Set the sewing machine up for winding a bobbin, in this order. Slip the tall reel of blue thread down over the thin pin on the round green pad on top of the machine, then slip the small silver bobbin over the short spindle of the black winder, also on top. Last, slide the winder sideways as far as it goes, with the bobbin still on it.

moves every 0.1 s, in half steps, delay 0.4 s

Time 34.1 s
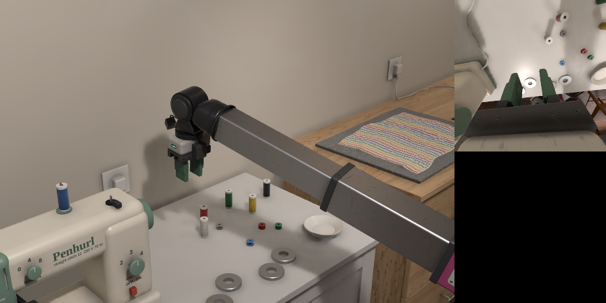C524 R476675600495600504573500568034e498633583

R538584552496500498500
R529584535
R516570517
R508546506
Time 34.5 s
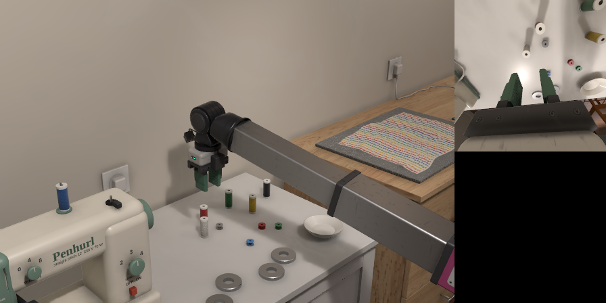C524 R487690614498600502573500568034e507647598

R504522502
R502506501
hold
hold
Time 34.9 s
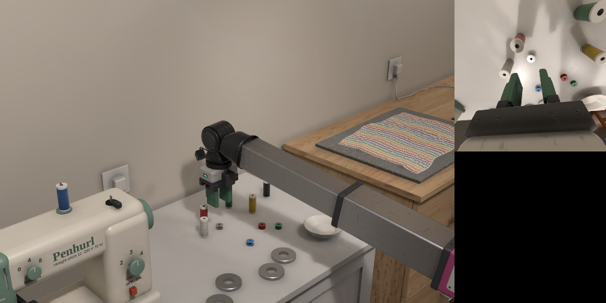C524 R493707622499600500573501568034e512662606

hold
hold
R500496500
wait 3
R500518500499500497500
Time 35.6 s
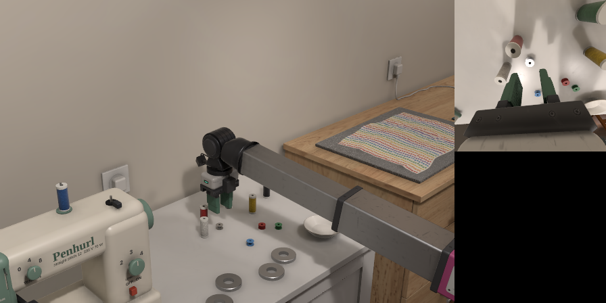C524 R493710623499600500573501568034e512665606

R500540500
R500558500
R502562501
R500548500
R500532500
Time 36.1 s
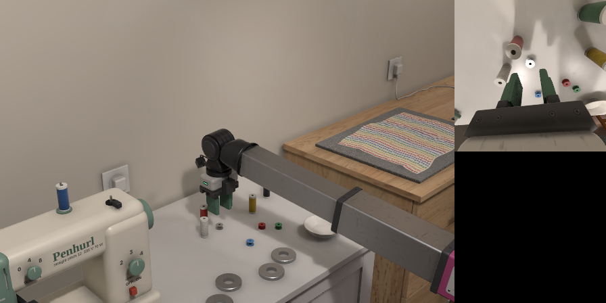C524 R493713623500600500573500568034e512666606

R502512501
R502502501
hold
R502496501500500500494
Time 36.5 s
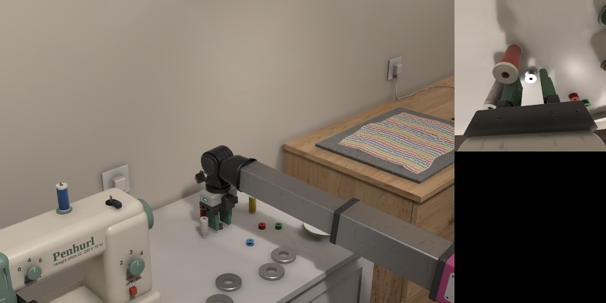C524 R492724623500600500573500568034e511677606

R502496501
R502496501500500500494
hold
R502496501500500500494
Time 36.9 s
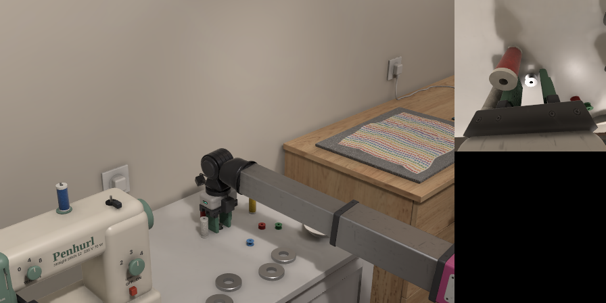C524 R492725623500600500573500568034e511679606

hold
R502498501500500500494
hold
hold
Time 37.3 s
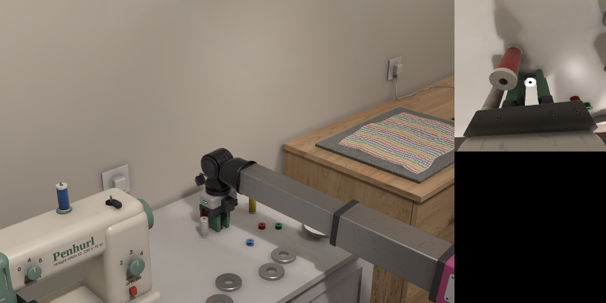C524 R492725623500600500573500568020e511678606

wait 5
R502478501
R502456501
R501424498
R496406491
R487396473
R477402454
R465412437
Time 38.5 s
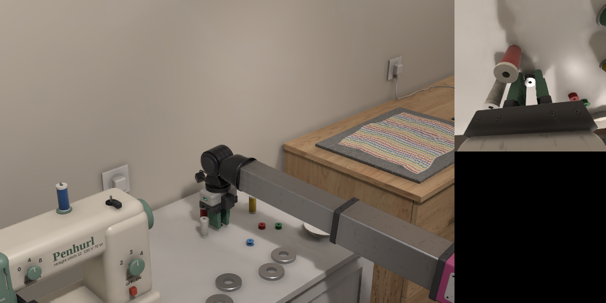C524 R492721623500600500573500568020e511675606

R459420427
R458422424
R459424422499502502500
R458424424501502503500
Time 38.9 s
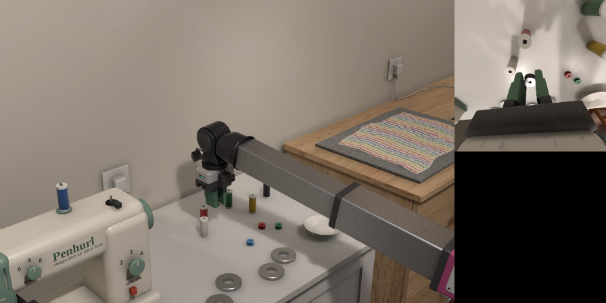C524 R490702618500600500573500568020e509658602

R457424423501500503500
R457422423503500504500
R458424424
R458424424502500505500
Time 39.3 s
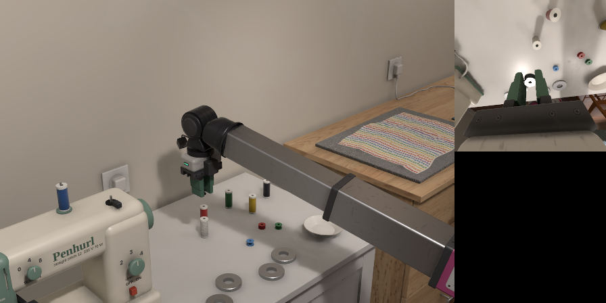C524 R481687602500600500573500568020e501644588

R458424426
R458424424500500504500
R458426424
R456428420
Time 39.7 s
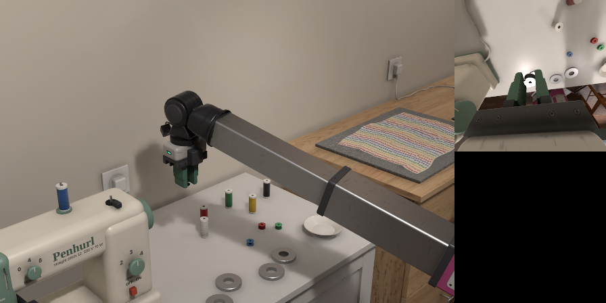C524 R472671586498600502573500568020e494630573

R453434417
R452448411498500499500
R450460406
R449472403497500496500
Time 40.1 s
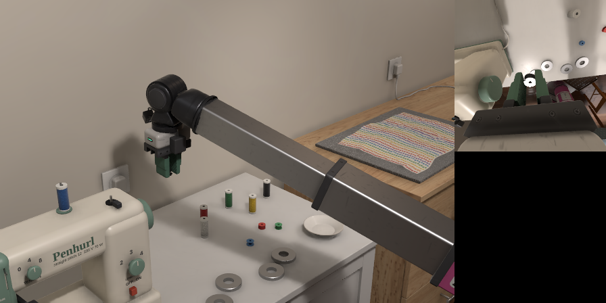C524 R463657571496600502574502568020e487616558

R449478403497500496500
R450484406497500496500
R455490413
R468498436497500496500
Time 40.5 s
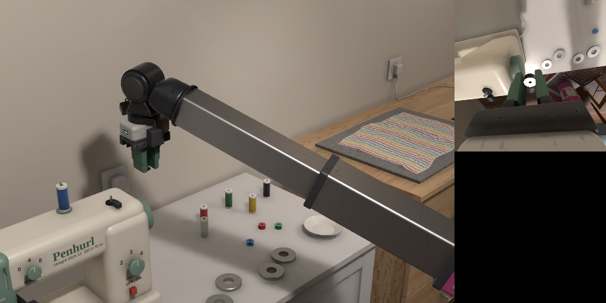C524 R453646553496600502574502568020e477606542

R480504460497500496500
R492504485
hold
hold
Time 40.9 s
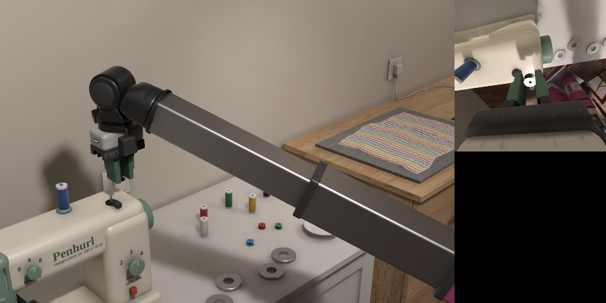C524 R443643533499600501574500568020e466604526

hold
hold
hold
R503496504
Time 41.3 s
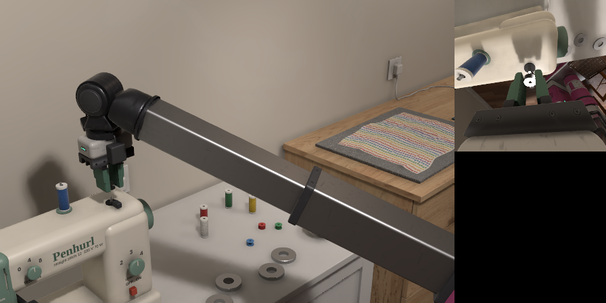C524 R440644528501600500574500568020e462605521

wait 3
R503506499
R503514499
R503518499
R502514501
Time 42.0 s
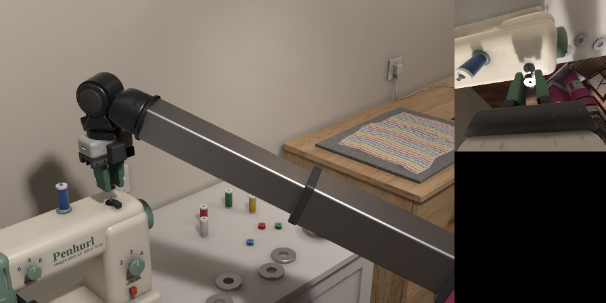C524 R440644528501600500574500568020e462604521

R502512501
R502512501
R504514502
R504514502
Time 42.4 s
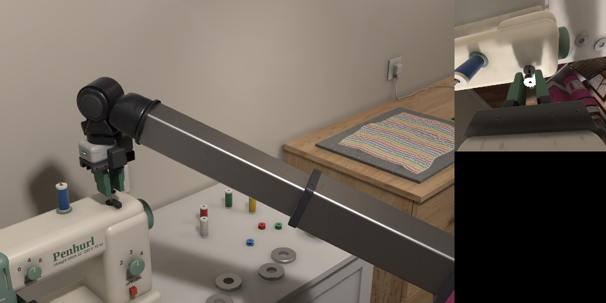C524 R440647528501600500574500568020e462607521

hold
hold
hold
hold
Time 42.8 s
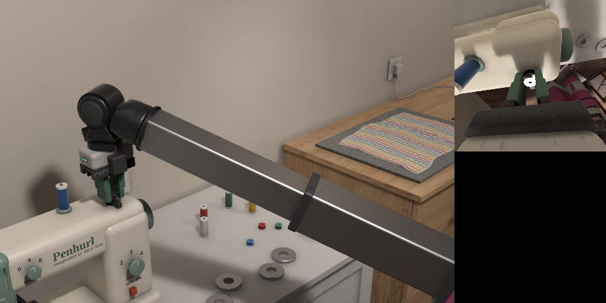C524 R440650528501600500574500568020e462610521

hold
R502498501500500500511
hold
hold
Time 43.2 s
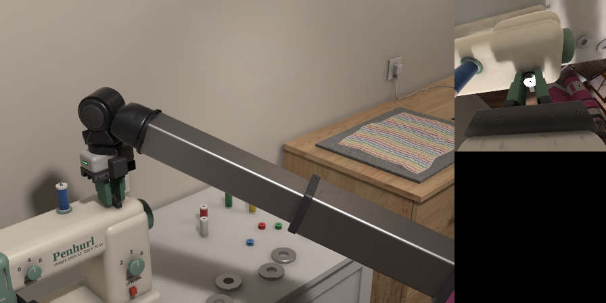C524 R440652528501600499574500568020e463611521

hold
hold
hold
hold
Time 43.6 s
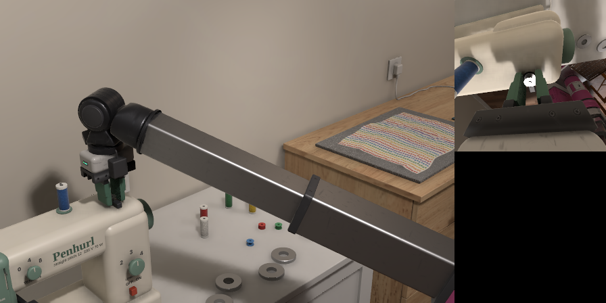C524 R440652528501600499574500568031e463612521

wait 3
R515494488
R528494476
R538494475
R536496487
R533496502
R527496514
R520496517
